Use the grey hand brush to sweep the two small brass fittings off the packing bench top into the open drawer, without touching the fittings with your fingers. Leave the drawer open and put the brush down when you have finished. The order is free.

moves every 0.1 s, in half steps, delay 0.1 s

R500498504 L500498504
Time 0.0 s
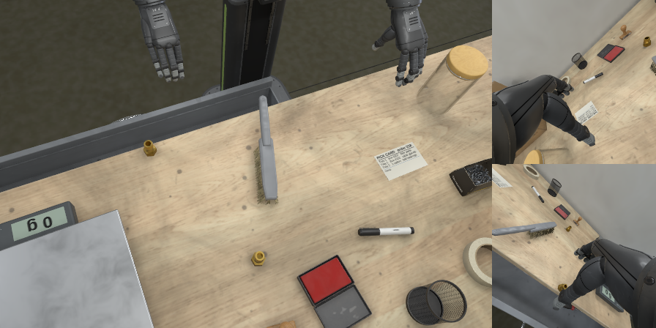C564 R473658387500600500541500409080t513490603i518589604m503590605r489590602l476588586e421636466 L586648384500600500459500591081t513510603i518411604m503411605r489410602l476412586e619594468

R512504499498494500500t500503501i500498501m500499500r500499500l500499500
R527510489496484500500t500508502i500496501m500498500r500497500l500498501
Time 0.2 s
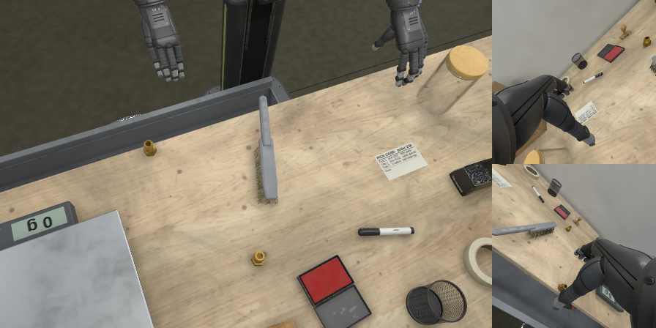C564 R473658387500600500541500409080t513490603i518589604m503590605r489590602l476588586e421636466 L586648384500600500459500591081t513510603i518411604m503411605r489410602l476412586e619594468

R548522478494470499500t500501500i500499500m500499500r500497500l500498501
R567530468492458499500t500510502i500494501m500495500r500495500l500497502 L502500502
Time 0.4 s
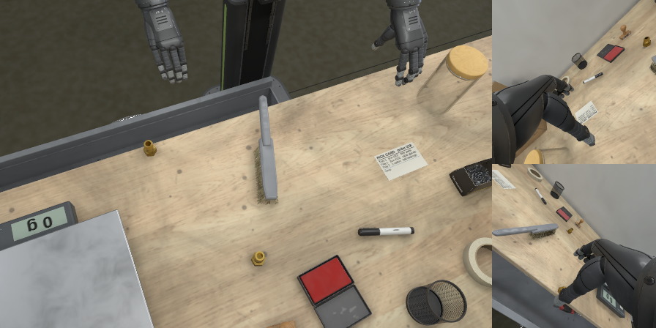C564 R475659386500600499546499411080t513494605i518586605m503588605r489588602l476586586e421637464 L585648384500600500459500591081t513510603i518411604m503411605r489410602l476412586e619594468

R580538461492450497500t500501500i500498500m500497500r500498500l500500501
R590542456492444497500t500504501i500497501m500499500r500495500l500497502
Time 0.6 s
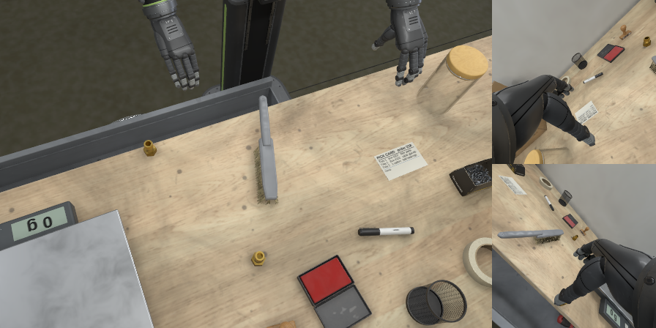C564 R481662383501600497557497418076t513497605i518584605m503586605r490585602l476585587e421638459 L585648384500600500459500591081t513510603i518411604m503411605r489410602l476412586e619594468

R593544455492442497500t500511501i500494501m500498500l500497502
R593544455492442497500t500500499i500499500m500499500l500497501
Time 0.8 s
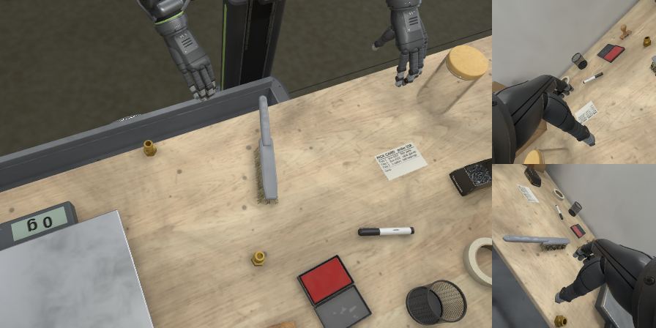C564 R489666378502600495570495429074t513498605i518583606m503586605r490583602l476583588e421641451 L586648384500600500459500591081t513510603i518411604m503411605r489410602l476412586e619595468

R595544455492442497500t500506500i500496500m500497500r500497500l500497501
R595544455494444499500t500495499i500501499l500499500
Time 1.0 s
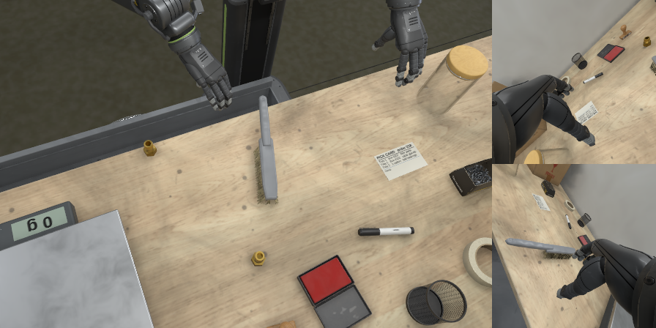C564 R497670374504600493581493442067t513502605i518580606m503584605r490581602l476581589e424645442 L586648384500600500459500591081t513510603i518411604m503411605r489410602l476412586e619594468

R595544453494444499500t500501499i500497499m500495500r500495500l500497502
R595544453494444501500t500501499i500497499m500495500
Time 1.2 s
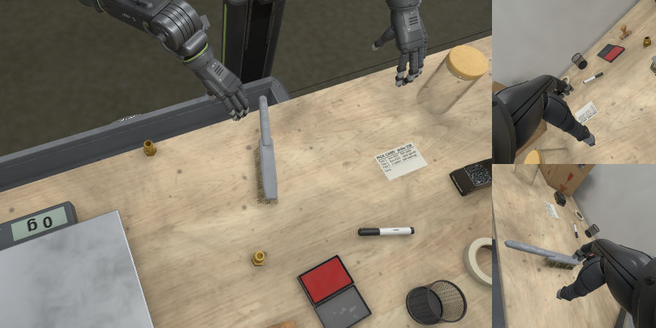C564 R507675369506600493592492461067t513501605i518579605m503582605r490579602l476580589e430652428 L586648384500600500459500591081t513510603i518411604m503411605r489410602l476412586e619594468

R593546455494444501500i500495500m500495500r500495500l501495502
R593546455494446503500t500504500i500495500m500495500r500496500
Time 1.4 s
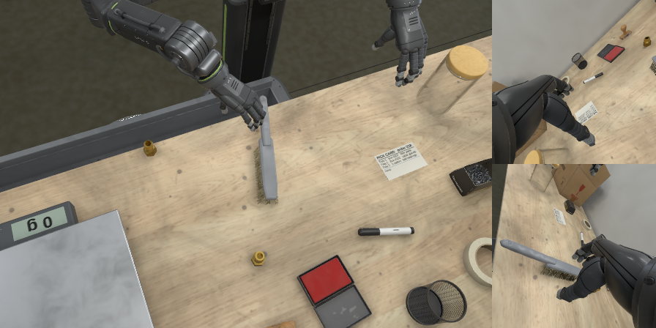C564 R513678365507599492596491473062t513503604i518577605m503579605r490577602l476578591e433655423 L586648384500600500459500591081t513510603i518411604m503411605r489410602l476412586e619594468

R584550460494452503500t500504500i500495500m500495500r500496500l500496501
R573554468496460502500t500504500i500496500m500495500r500497500l500497500
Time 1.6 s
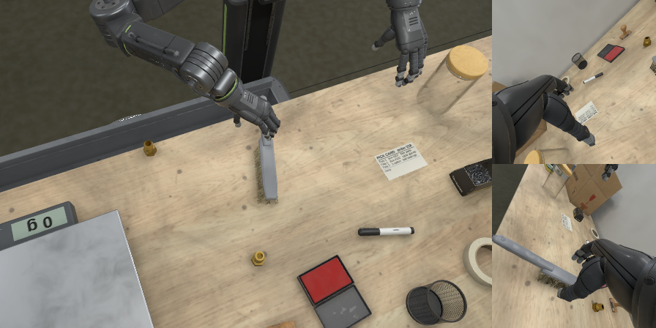C564 R523683360507599492599492493056t513505604i518573605m503576605r490573602l477575592e444662411 L586648384500600500459500591081t513510603i518411604m503411605r489410602l476412586e619594468

R552556478496470502500t500503500m500495500r500497500l500497500e556528459
R531552488496482502500t500505500i500496500m500499500
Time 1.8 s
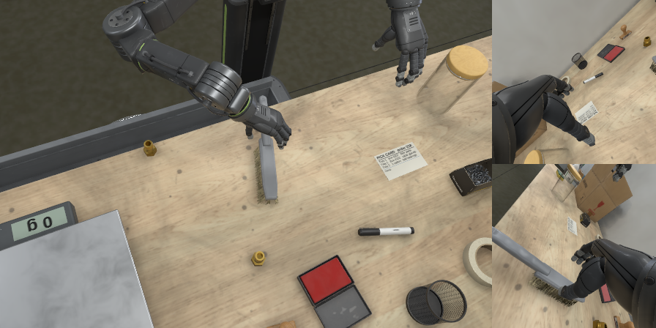C564 R527687358507599493600493501053t513507604i518571605m503573605r490572602l477573592e448664409 L586648384500600500459500591081t513510603i518411604m503411605r489410602l476412586e619594468

R516538496t501512499i500493500m500497500
R506522501t500503500i500498500m500499500
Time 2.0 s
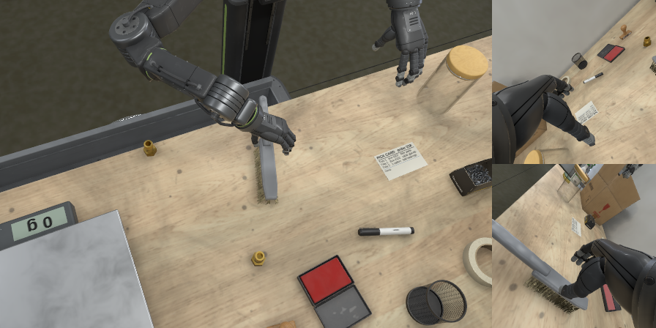C564 R530692357507599492600493507048t513509604i518569605m503572605r490571602l477572592e451666406 L586648384500600500459500591081t513510603i518411604m503411605r489410602l476412586e619594468

Rt500497500i500502500m500498500
R500500502500500500500
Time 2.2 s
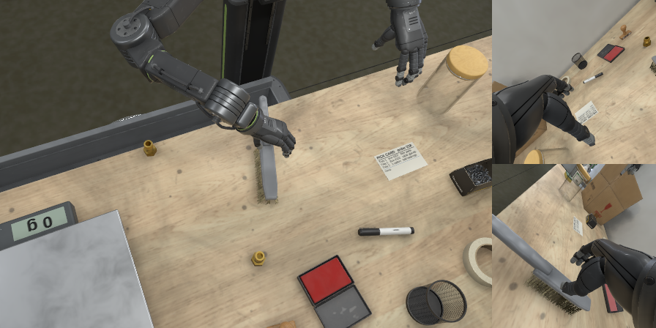C564 R530693357507599492600493507042t513514604i518567605m503571605r490571602l477572592e451666406 L585648384500600500459500591081t513510603i518411604m503411605r489410602l476412586e619594468

hold
hold
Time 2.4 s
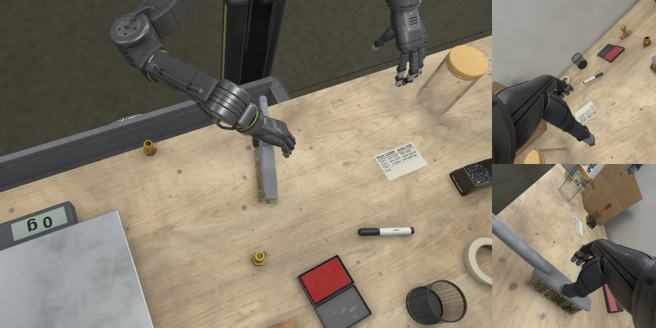C564 R530694357507599492600493507048t513509604i518570605m504570605r490571602l477572592e452667406 L586648384500600500459500591081t513510603i518411604m503411605r489410602l476412586e619594468

R502506502
R502516502
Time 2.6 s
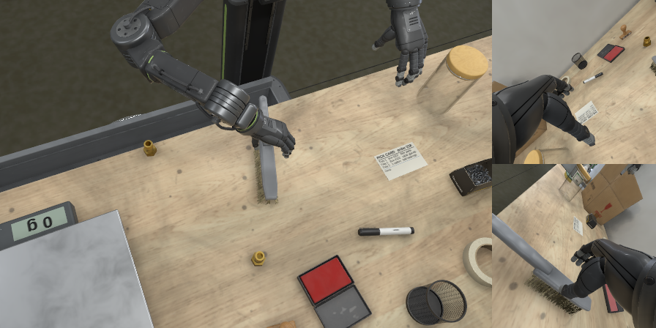C564 R530694357507599492600493507048t513509604i518570605m504570605r490571602l477572592e452667406 L586648384500600500459500591081t513510603i518411604m503411605r489410602l476412586e619594468

R504530500
R502538500
